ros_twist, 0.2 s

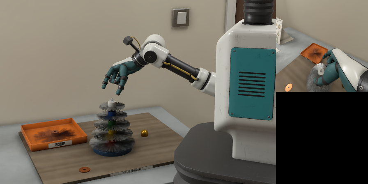R 536 -392 1010, 28 43 -86, 84 -54 0, 53, tips 15 1 124, 15 95 125, 6 44 74, -10 41 66, -22 39 59. Base. Camera -97 1001 1468, 34 -89 -29, -93 -36 0

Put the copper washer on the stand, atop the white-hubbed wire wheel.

twist: {linear: {x: 0.006, y: 0.093, z: 0.006}, angular: {x: -0.25, y: 0.11, z: 0.56}}
gripper: {position: 0.040}
thumb: {thumb_x: 0.001, thumb_y: 0.028, thumb_z: -0.035}
index: {index_x: 0.000, index_y: -0.053, index_z: -0.058}
middle: {middle_x: 0.000, middle_y: 0.000, middle_z: 0.000}
ring: {ring_x: 0.000, ring_y: 0.000, ring_z: 0.000}
little: {little_x: 0.000, little_y: 0.000, little_z: 0.000}
cmd_vel: {linear: {x: 0.000, y: 0.000}, angular: {z: 0.00}}
